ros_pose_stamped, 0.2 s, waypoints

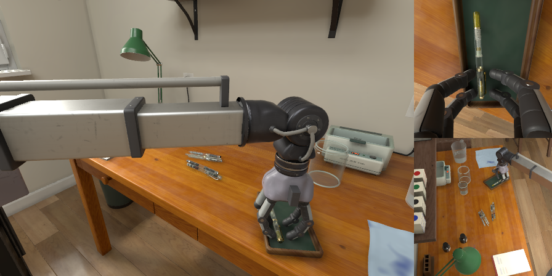R 649 510 22, 0 0 -100, 86 51 0, 20, tips 18 -18 146, 18 18 146, -18 18 146, -18 -17 146. Camera 727 137 392, -54 74 -41, 81 59 -1
pose: {position: {x: 0.6486, y: 0.5099, z: 0.0220}, orientation: {x: 0.496, y: 0.868, z: -0.001, w: 0.000}}
gripper: {position: 0.0204}
thumb: {thumb_x: 0.0183, thumb_y: -0.0183, thumb_z: 0.1465}
index: {index_x: 0.0184, index_y: 0.0182, index_z: 0.1462}
middle: {middle_x: -0.0184, middle_y: 0.0180, middle_z: 0.1461}
ring: {ring_x: -0.0184, ring_y: -0.0175, ring_z: 0.1463}

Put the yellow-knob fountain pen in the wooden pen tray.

pose: {position: {x: 0.6485, y: 0.5099, z: 0.0372}, orientation: {x: 0.496, y: 0.868, z: -0.001, w: 0.000}}
gripper: {position: 0.0202}
thumb: {thumb_x: 0.0183, thumb_y: -0.0177, thumb_z: 0.1465}
index: {index_x: 0.0184, index_y: 0.0177, index_z: 0.1462}
middle: {middle_x: -0.0184, middle_y: 0.0175, middle_z: 0.1461}
ring: {ring_x: -0.0184, ring_y: -0.0203, ring_z: 0.1469}
